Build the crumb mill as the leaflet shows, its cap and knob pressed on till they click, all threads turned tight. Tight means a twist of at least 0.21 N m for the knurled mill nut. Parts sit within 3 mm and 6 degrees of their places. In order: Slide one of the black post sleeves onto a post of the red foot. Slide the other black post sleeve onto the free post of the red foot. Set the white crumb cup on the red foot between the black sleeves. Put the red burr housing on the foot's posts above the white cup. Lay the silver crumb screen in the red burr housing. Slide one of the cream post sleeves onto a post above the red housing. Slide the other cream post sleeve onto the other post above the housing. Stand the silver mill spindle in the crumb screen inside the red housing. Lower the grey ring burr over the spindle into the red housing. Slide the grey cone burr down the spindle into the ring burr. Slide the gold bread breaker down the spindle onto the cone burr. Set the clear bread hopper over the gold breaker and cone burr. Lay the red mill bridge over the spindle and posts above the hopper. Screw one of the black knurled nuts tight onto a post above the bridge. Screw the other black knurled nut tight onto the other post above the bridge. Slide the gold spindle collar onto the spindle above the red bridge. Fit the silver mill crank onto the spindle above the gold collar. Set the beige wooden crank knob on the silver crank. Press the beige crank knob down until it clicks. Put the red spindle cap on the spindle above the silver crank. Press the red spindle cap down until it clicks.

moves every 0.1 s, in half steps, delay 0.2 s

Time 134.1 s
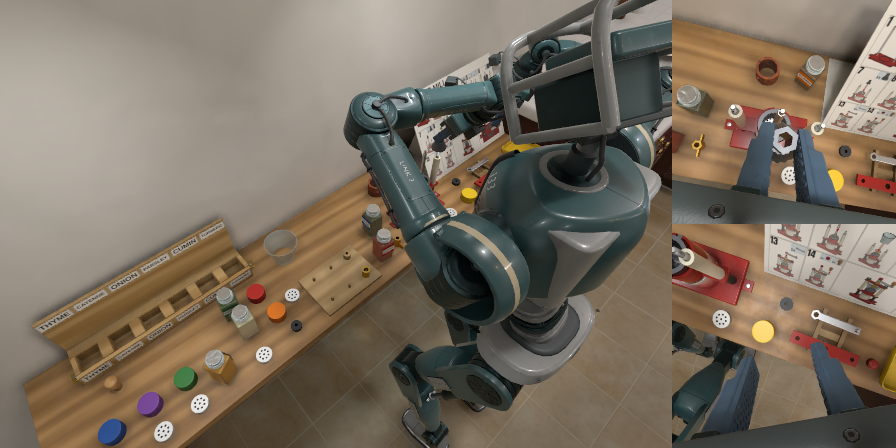C549 R606660481476597508531500595044e690627458 L562652451465582545578500562018e512601398

L477514526
L470520533500498500500
L472520532
L483520523
L492522511500500500500
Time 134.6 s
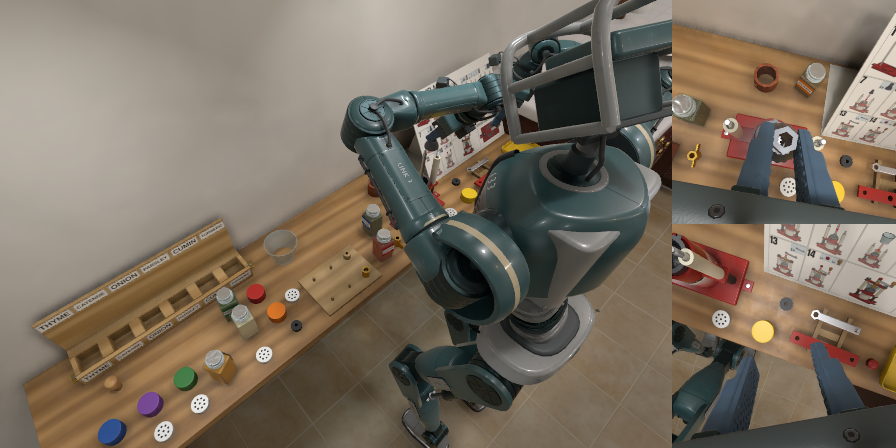C549 R606660481476597508531500595044e690627458 L557656458465582544578500563018e510604399

L498522502
L500520500
L502516500
L500514500
L500516498
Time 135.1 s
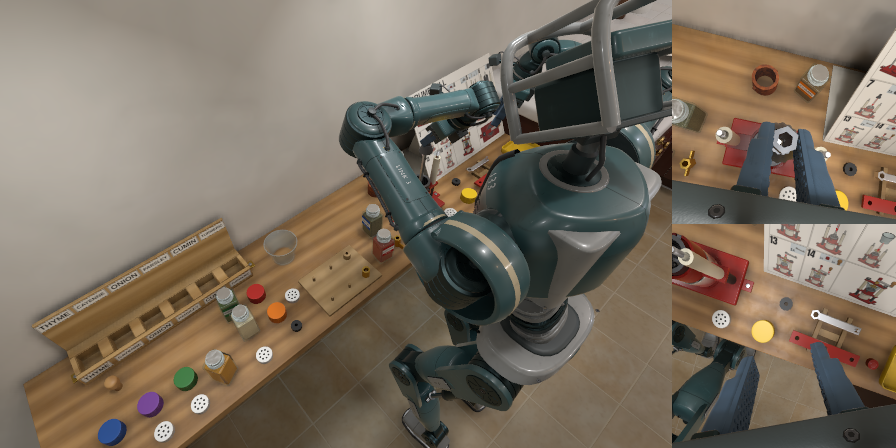C549 R606660481476597508531500595044e690627458 L557661459465582544578500563018e509606399

L500516498
L500510500
hold
hold
hold
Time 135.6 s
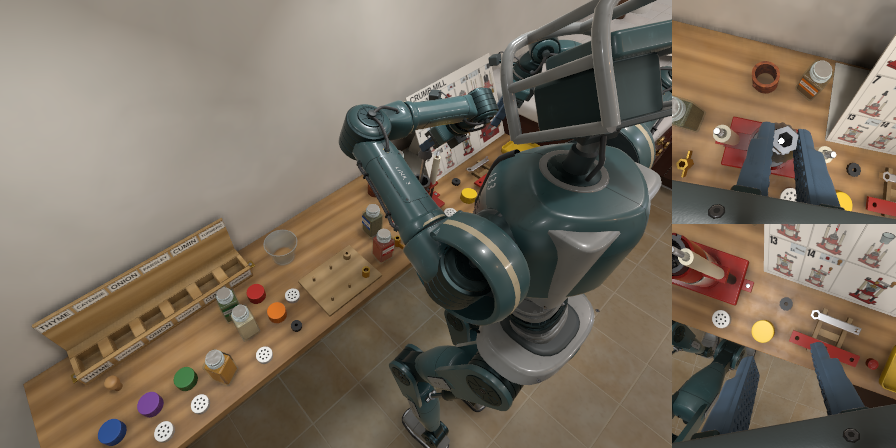C549 R606660481476597508531500595044e690627458 L556664459465582544578500563018e509608400

hold
hold
L500498498
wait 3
L500524500
L500550500
L500568500
L500572498
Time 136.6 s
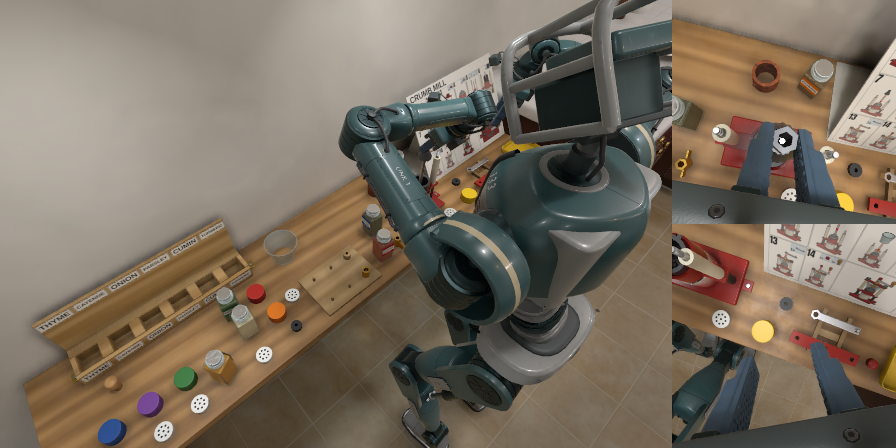C549 R606660481476597508531500595044e690627458 L556671459465582544578500563018e509610401

L502574498
L502574498
L500566500
L500556500
L500538500
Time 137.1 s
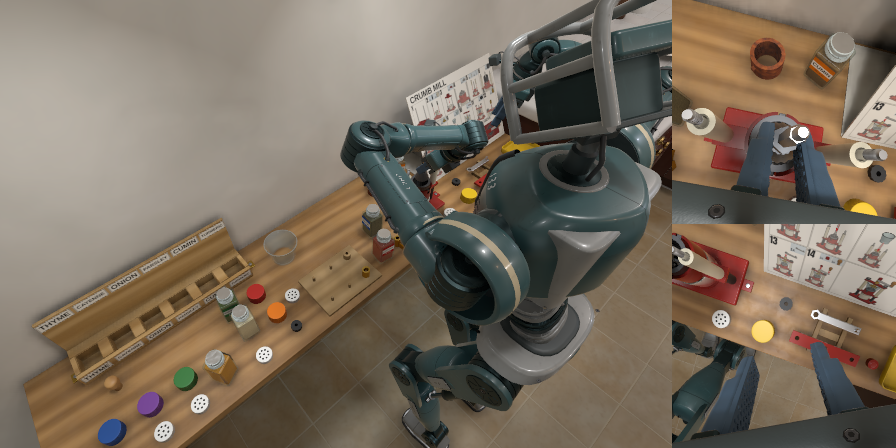C549 R606660481476597508531500595044e690627458 L556688459465582544578500563018e510620403

L502522500
L500508500
L500502498
hold
hold
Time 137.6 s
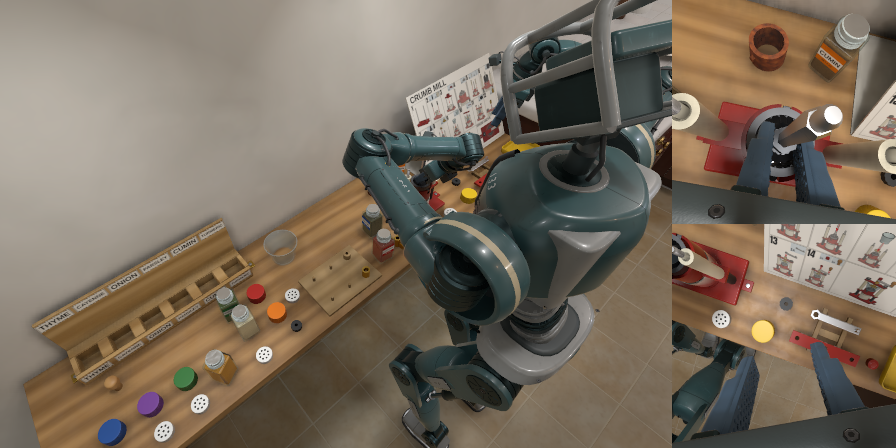C549 R606660481476597508531500595044e690627458 L557693459465582544578499563018e511624404

L500502500498500500510
L500502500498500500509
hold
hold
L505486493
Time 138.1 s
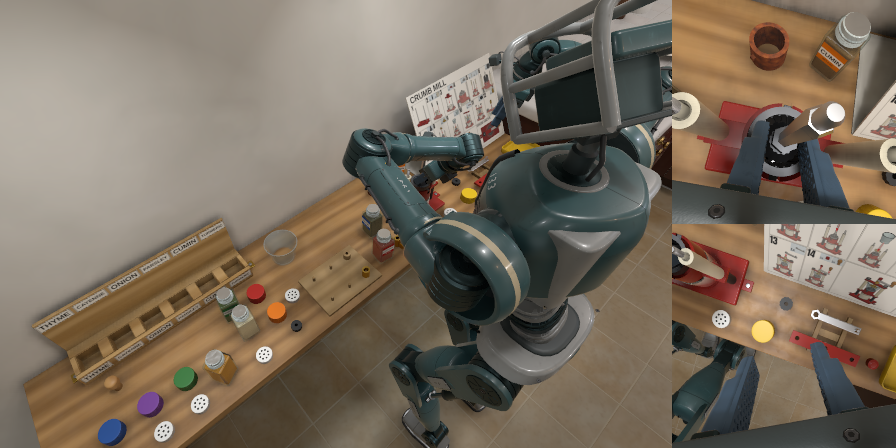C549 R606660481476597508531500595044e690627458 L557693459465583544578500563027e511624404

L516464482
L519440477500502500540
L517422481498504498540e499450492
L508408489495506497540e492448487
L503396495495508497540e487446482
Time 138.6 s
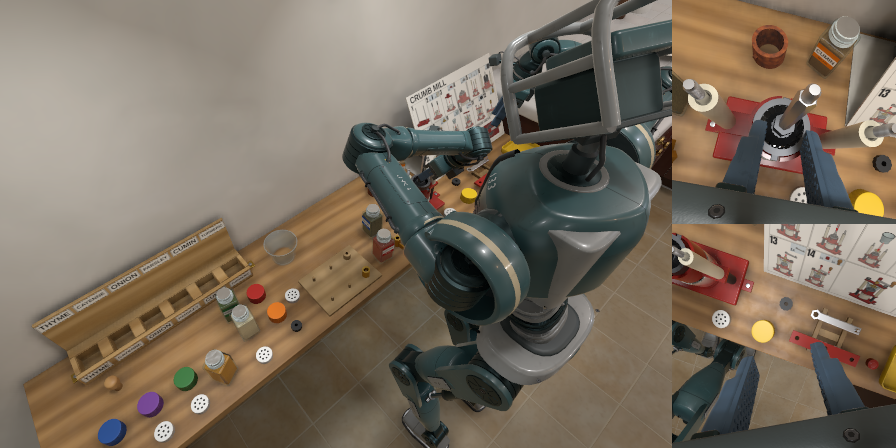C549 R606660481476597508531500595044e690627458 L560682455466583544579500562039e511617403

R488500490 L485398492493510497540
R467500470 L461406483493512495540
R442504452 L434432475493512495540
R427510440 L413464468493512495535
R424522434 L399488462493512497500
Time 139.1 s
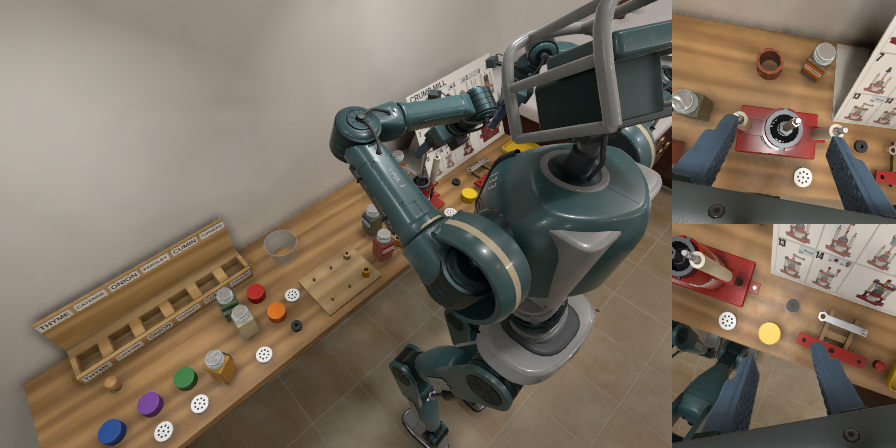C549 R598661474476597508531500595044e685627462 L551657450474587542585500553089e500606394

R426538436 L395498459493510497500
R428550438 L395502459493510497500
R431556441e418512546 L397502460493510497500
R433560441 L395502461492510497500
R433560441 L397502458492508497500
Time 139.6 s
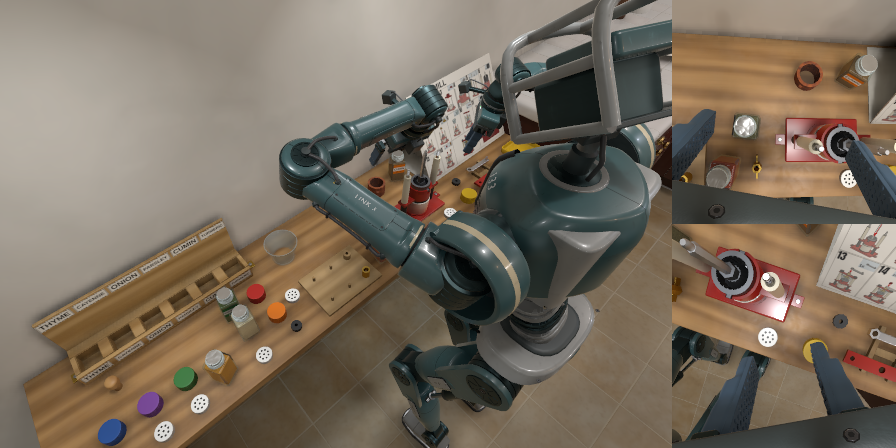C549 R581671459476597508531500595044e666630476 L526657441480589540589500545110e479609371

R433560441500500500500 L395504459494508499500
R433560443 L397508460493510497500e466518404
R435560443 L397516460493512497500
R435560441 L401528462493510497500
R433560441 L406546463492510499500
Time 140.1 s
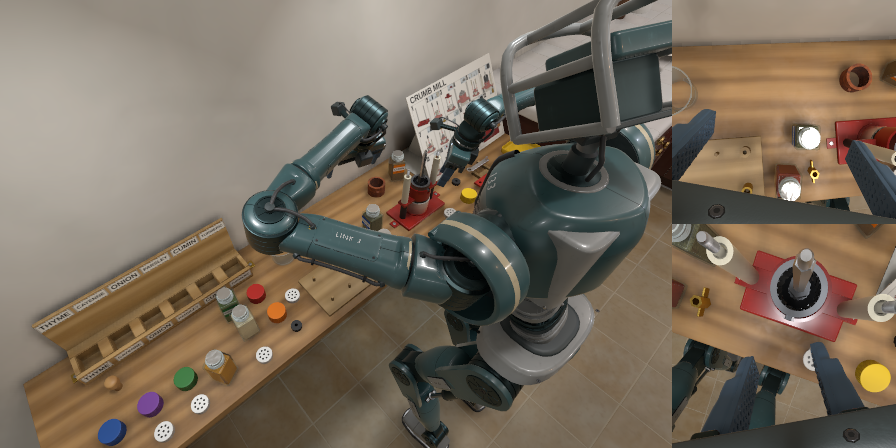C549 R564686444476597508531500595044e638638483 L499658431486592536593500537110e468615346

R433560443 L412560466492510499500
R435560443 L418572467494510499500
R435558443 L425578469494510499500
R440552448 L429582470494512499500
R452542459 L429582472494510499500
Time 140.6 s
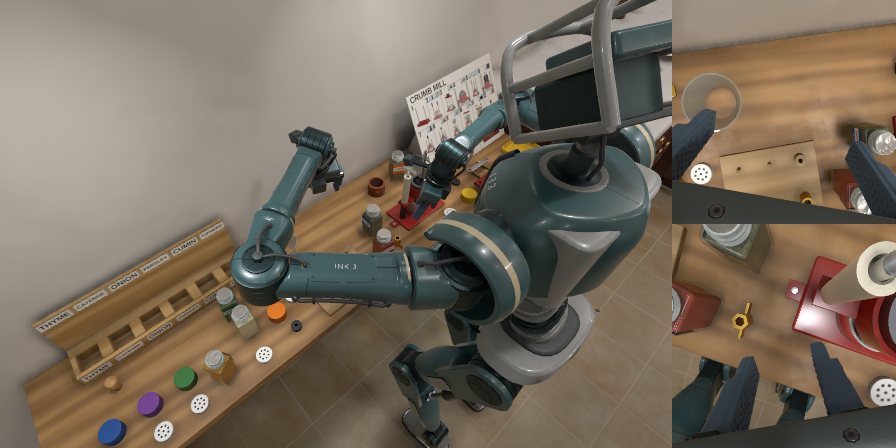C549 R545703427476597508531500595044e612650478 L474676422491595531596500527110e466625331

R470528472 L429582472494510499500
L431582472494510499500e501520490
R497502496e494496499 L438574475494510499500
L448558479494508499500
L466538487
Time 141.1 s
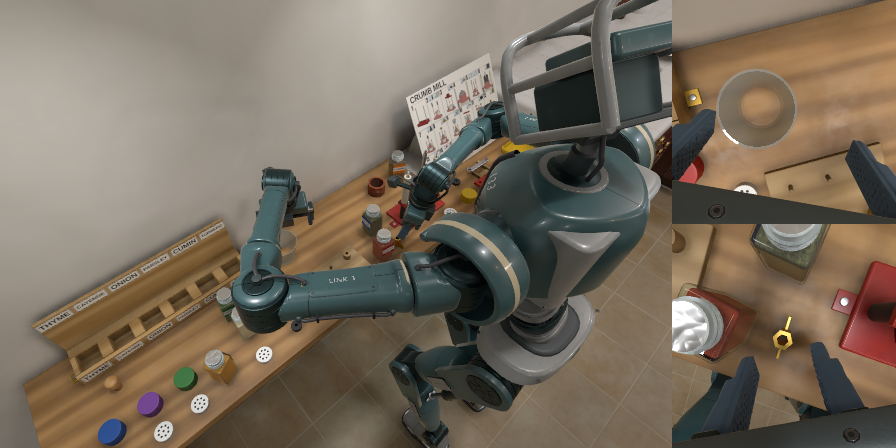C549 R539708422476597508531500595044e603655474 L457697415495596526598500518110e466631326

L485518494
hold
hold
L500500500
L500500500
hold
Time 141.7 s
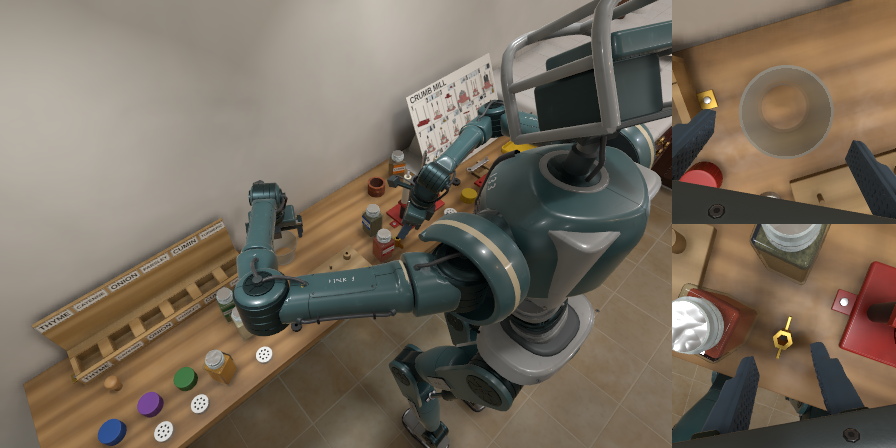C549 R539708422475597508531500595044e603654474 L454700414495597525599500517110e466633326

R498500500
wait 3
R494522501
R490544501
R488554504
R490550503
R494540503
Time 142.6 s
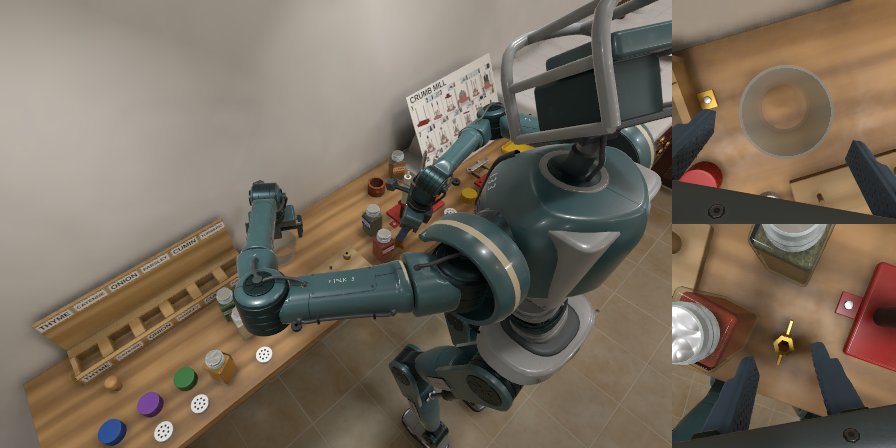C549 R537715423476597508531500595044e603657472 L454700414495597525599500517110e466633326

R494526501
R498514500500502500500
hold
hold
R500500500500500500467
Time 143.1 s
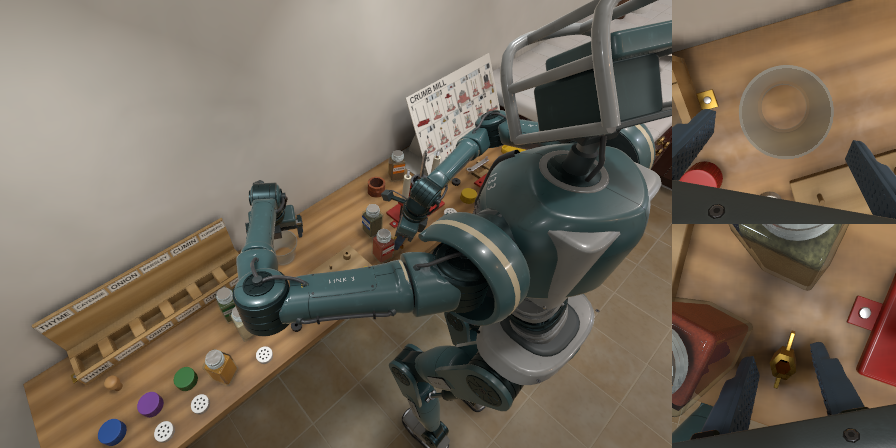C549 R536722423476597508531500595044e603661471 L454700414495597525599500517110e466633326

hold
hold
hold
hold
hold
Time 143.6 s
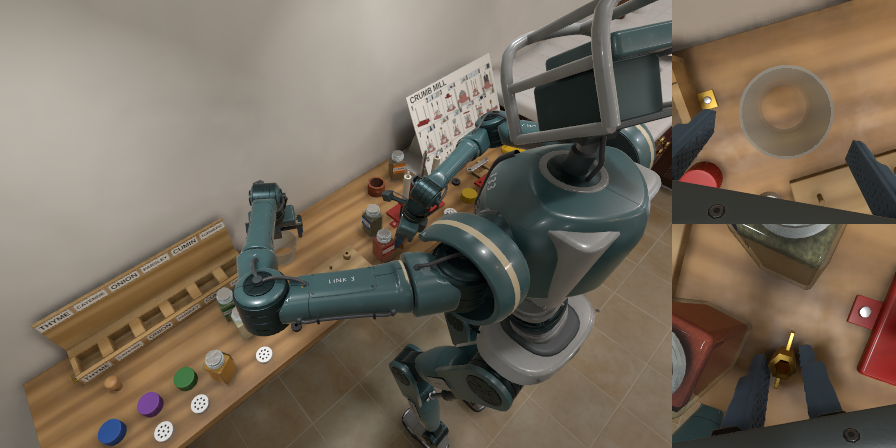C549 R536722423476597508531500595018e603661471 L454700414495597525599500517110e466633326

R500494500500498500500
R500474502500492500493
R501450504500484500504
R501432504500474500500
R501424506500466500500
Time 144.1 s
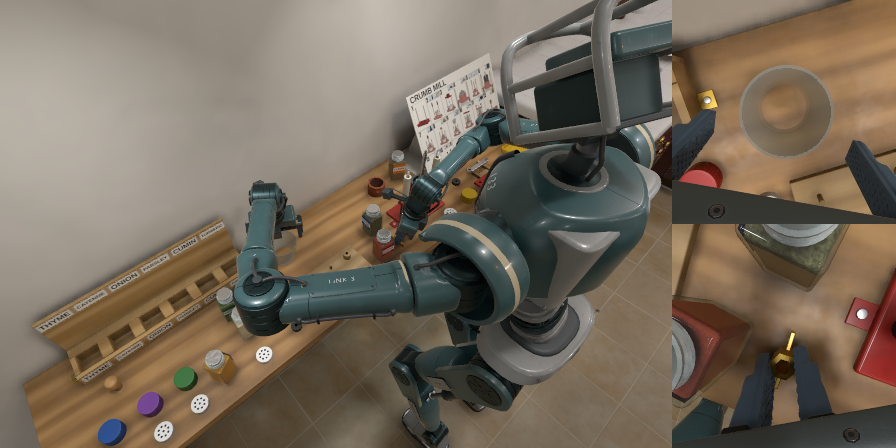C549 R536715423475597506524500597017e604658472 L454700414495597525599500517110e466633326

R503420508500462500500
R505420507500462500500e511442521
R505422509500462500500e513442518
R506424513500462500500
R509426517500462500500
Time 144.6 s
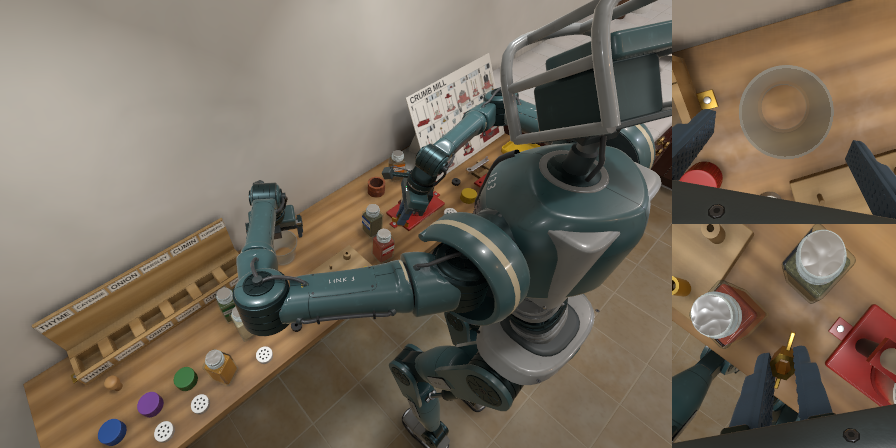C549 R538694425474597498490500599017e606644478 L454700414495597526599500517110e466633326

R509428521500462500500
R512430525500462500500
R514430530500462500500
R517432534500462500500
R518434538500462498500
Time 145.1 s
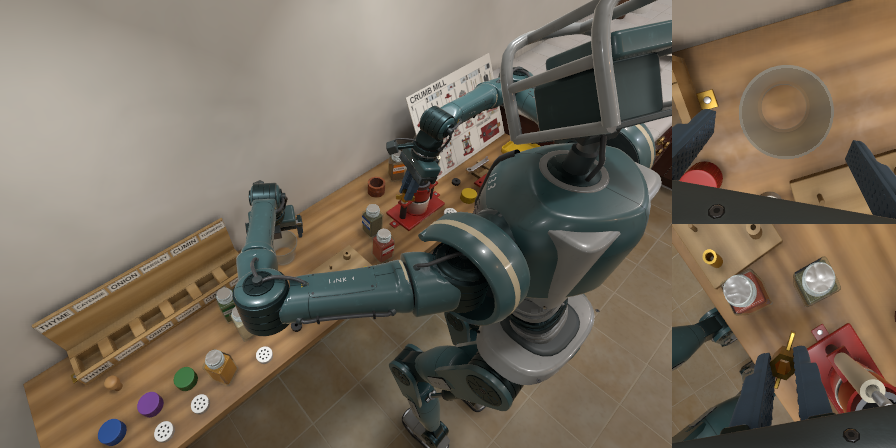C549 R540678431476597490460499592017e613633481 L454700414495597526599500517110e466633326

R518436538500460498500
R518436540500460500500
R520438540500462500500
R520442542500462500500
R521456545500462500500
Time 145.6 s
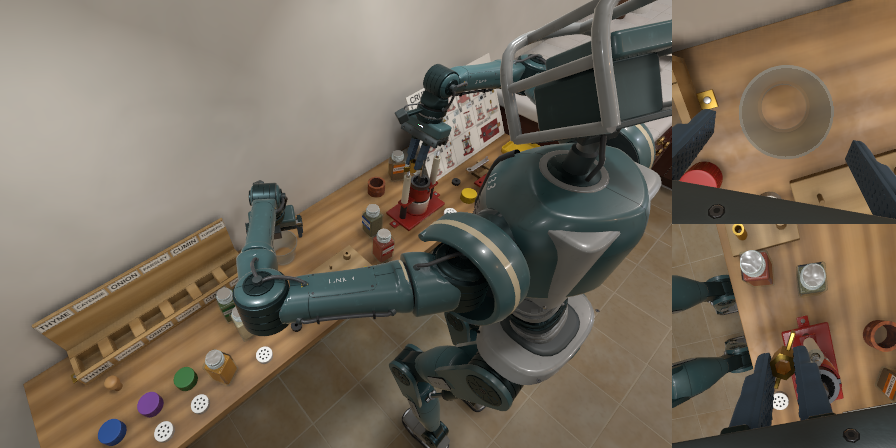C549 R545661441481597483431500573017e621627483 L454700414495597526599500517110e466633326

R524472551500462500500
R527496559500462500500
R527514561500462500500
R524522553500468500500
R520518540502476500500
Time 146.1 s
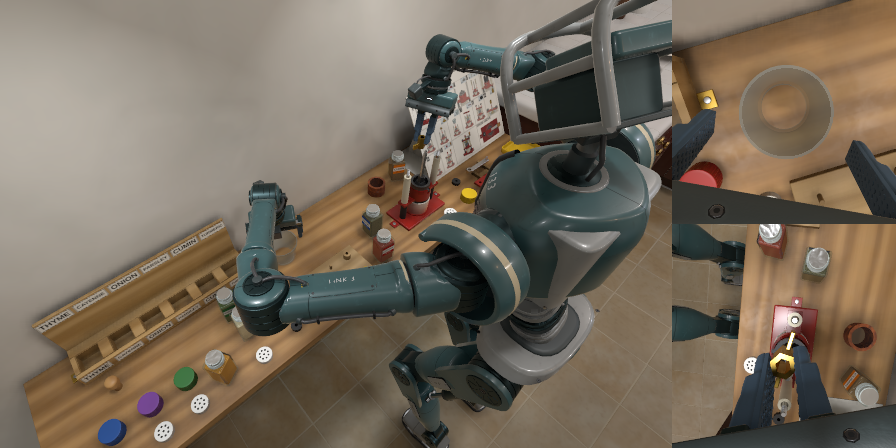C549 R551656455488597477411500545017e627627483 L454700414495597526599500517110e466633326

R511510523502486500500
hold
hold
hold
hold
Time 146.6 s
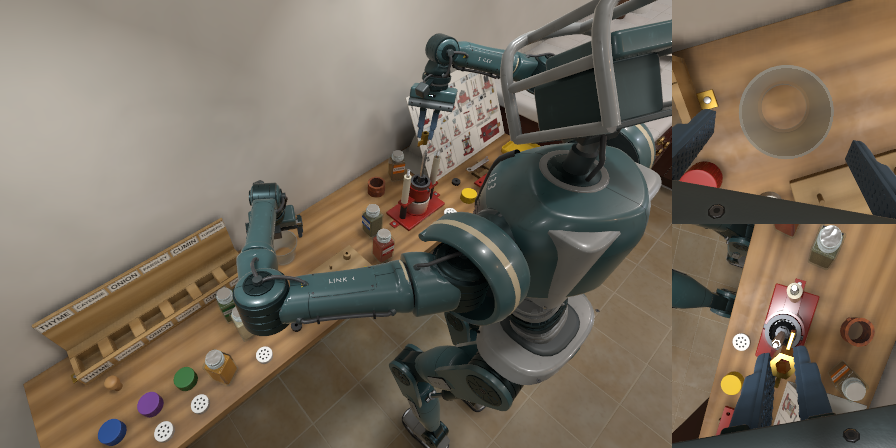C549 R554658460491597477406500535017e629629483 L454700414495597525599500517110e466633326

R504506487
R509512478500498500500
R508518483
R503518493
R500518500
R500516502
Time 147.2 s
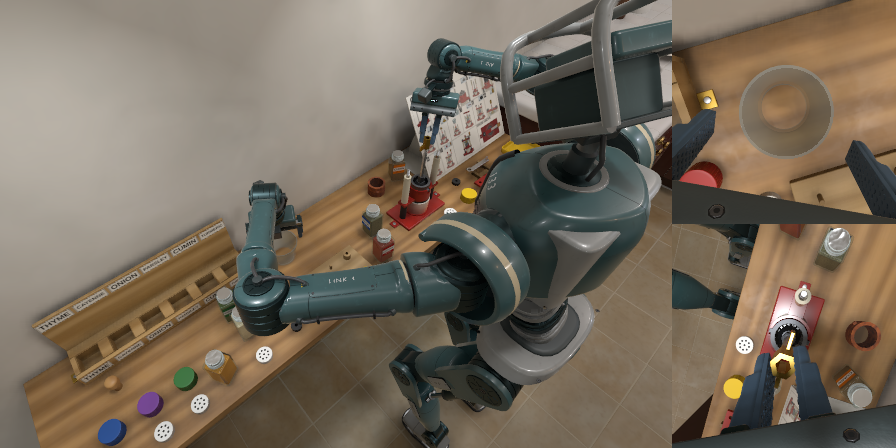C549 R555661457492597477406500534017e631630483 L454700414495597526599500517110e466633326

R500516500
R500516500
R500514500
R500514502
hold
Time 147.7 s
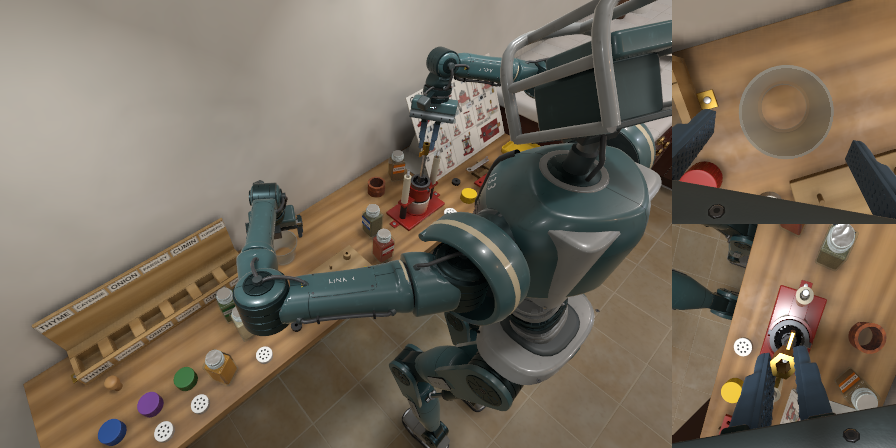C549 R555665457492597476406500534017e631632483 L454700414495597525599500517110e466633326

hold
hold
R500522500e504504499
R500544500e508514499
R500562500e510522499
